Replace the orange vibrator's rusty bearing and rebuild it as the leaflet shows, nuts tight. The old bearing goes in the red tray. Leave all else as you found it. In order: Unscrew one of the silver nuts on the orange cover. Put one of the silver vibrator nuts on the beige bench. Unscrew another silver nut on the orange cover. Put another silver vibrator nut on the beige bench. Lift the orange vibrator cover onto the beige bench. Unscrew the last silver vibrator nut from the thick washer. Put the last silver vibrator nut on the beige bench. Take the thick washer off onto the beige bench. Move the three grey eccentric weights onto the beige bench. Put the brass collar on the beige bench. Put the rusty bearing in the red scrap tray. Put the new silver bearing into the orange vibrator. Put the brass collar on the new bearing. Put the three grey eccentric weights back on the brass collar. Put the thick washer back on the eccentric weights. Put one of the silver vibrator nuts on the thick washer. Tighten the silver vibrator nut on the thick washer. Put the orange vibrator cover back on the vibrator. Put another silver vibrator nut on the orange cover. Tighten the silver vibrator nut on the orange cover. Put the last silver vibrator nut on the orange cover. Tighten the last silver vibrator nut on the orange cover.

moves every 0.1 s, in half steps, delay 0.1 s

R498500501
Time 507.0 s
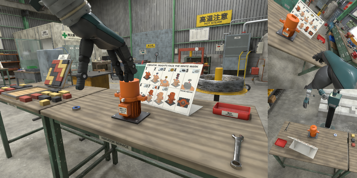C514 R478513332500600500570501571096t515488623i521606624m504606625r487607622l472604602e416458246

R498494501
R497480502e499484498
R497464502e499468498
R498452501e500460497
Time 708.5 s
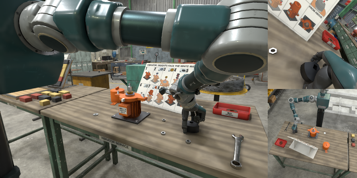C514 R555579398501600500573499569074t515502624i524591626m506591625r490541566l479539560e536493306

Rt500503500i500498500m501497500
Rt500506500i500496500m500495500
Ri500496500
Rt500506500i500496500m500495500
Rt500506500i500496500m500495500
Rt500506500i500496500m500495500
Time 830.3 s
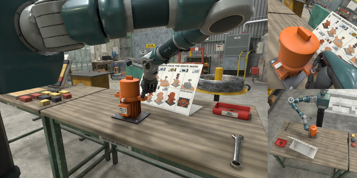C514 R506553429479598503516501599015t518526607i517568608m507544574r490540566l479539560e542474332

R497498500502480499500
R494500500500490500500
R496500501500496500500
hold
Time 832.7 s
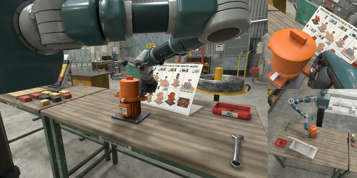C514 R506552429482598509543499590005t515532607i518560609m507544565r490541558l479540553e542479332

hold
R497500500500500500500r499502499l500501499
hold
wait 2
R497498500500500500500
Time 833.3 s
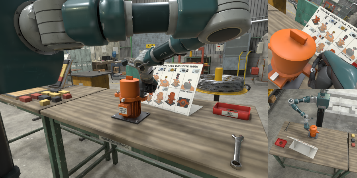C514 R506552429482598509542499591005t515532607i518560609m507545563r490543555l478542551e542479332

hold
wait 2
Rt504512494i503486492
Rt501504498i501496498
Rt499499500i499501500
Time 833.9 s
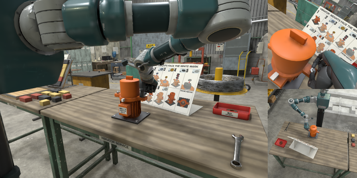C514 R506552429481598509542499591005t515532607i519560609m507545563r490543555l478542551e542479332

Rt499498500i499502500
Rt500497501i499502500
R497500500t500497501i499503500
Rt500494501i499507499m500499502r500499502l500499501
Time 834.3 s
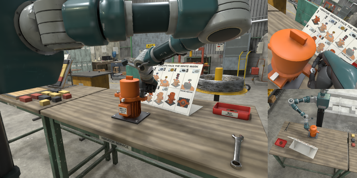C514 R506552429481598509542499591008t515530607i518562609m507545563r490543555l478542551e542479332

Rt501495499m500499506r500498504l500499504
Rt502497499m500498507r500498507l501498506
Rm500500506r500500505l501500504
R496498498t501498499i500503499m500500505r500500502l500500503
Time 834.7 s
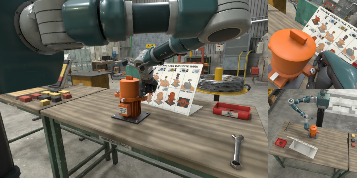C514 R506552429481598509542499591016t516525607i517568608m507543569r490541560l478540554e542479332

R499488498t500493500i499508499r500500502l500500502
R500476497498502501500t498488506i498513506r500500502
R502456493497506500500t498488509i499509507m500500501r500500502l501500501
R506440485499508498500i500507506r500500502l501500501
